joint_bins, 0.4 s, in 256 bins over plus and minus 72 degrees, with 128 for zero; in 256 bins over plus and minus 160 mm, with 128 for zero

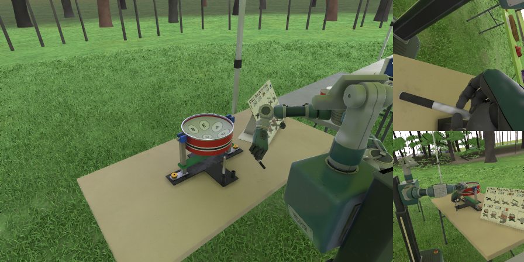R joints 97 36 -104 91 138 -76 -124, 472 -19 117, 13 36 -93, -95 32 -1, 1, tips 18 34 106, 19 55 108, 7 45 64, -11 43 56, -22 42 51. Torso joints 611. Base. Camera -294 533 822, 81 -28 -52, -33 -94 -1

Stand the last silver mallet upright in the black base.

120 139 138 150 127 180 130 0 128 128 128 128 128 128 128 128 128 128 128 128 128 128 128 127 128 128 128
